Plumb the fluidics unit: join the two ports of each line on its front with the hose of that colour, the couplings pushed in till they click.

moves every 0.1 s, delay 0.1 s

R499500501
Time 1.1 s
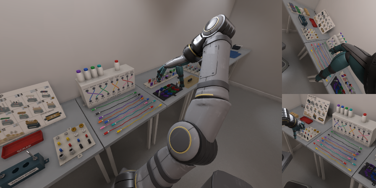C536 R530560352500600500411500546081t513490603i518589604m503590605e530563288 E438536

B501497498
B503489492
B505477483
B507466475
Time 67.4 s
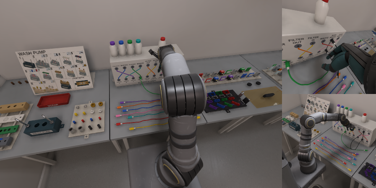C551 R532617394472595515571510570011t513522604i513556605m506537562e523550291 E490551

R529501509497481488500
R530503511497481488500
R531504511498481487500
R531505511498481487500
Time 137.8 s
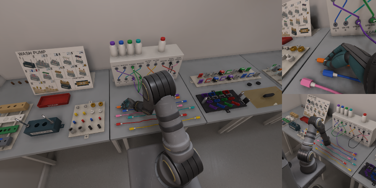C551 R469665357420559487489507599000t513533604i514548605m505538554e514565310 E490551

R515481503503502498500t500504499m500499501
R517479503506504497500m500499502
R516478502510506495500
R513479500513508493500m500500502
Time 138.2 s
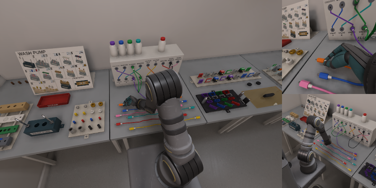C551 R474659358422562492492503600000t513532605i513549605m505537555e516561306 E490551

R508479499515510492500
R505480499516511491500
R506479501514513491500
R509478504512515492500
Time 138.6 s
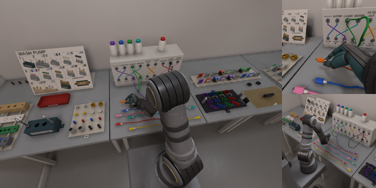C551 R477652359428568512503485599000t513532605i513549605m505537557e517555297 E490551

R515474508509518494500
R521470513507520496500
R527466517504521498500
R531464519502522500500
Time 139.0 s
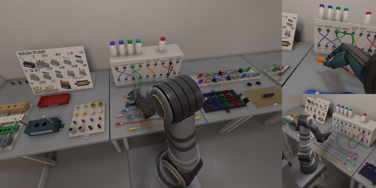C551 R482643362438571534522473594000t513532605i513549605m505537557e520550288 E490551

R532463521501523501500
R533463522500523502500
R533465522499523503500
R533468522498523504500
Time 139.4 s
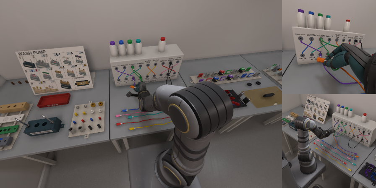C551 R493630370449570550546473584000t513532605i513549605m505537557e527547279 E490551

R533477522497523504500
R534487523496522505500
R535501524495521507500
R535511525494521508500
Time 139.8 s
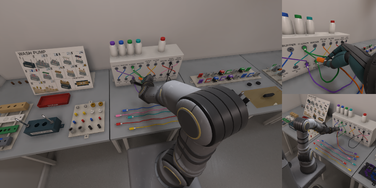C551 R505623378460569560568479570000t513532605i513549605m505537557e531546276 E490551

R535517525494520509500
R534519524494520510500
R534519523494519512500
R532519522494518513500
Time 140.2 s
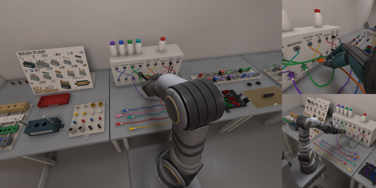C551 R517628386467570563585492553000t513532605i513548605m505537557e526548283 E490551

R529519520495518514500
R524519518495517514500
R517520516496517515500
R510520515496516516500
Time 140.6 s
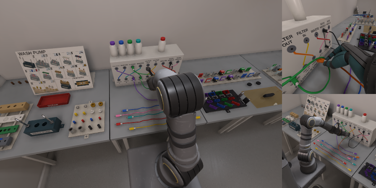C551 R526635393469569566594510534000t512532605i513548605m505537557e522551291 E490551

R505521513497516516500
R501521512498516517500
R500522511498516517500
R499522510499515516500
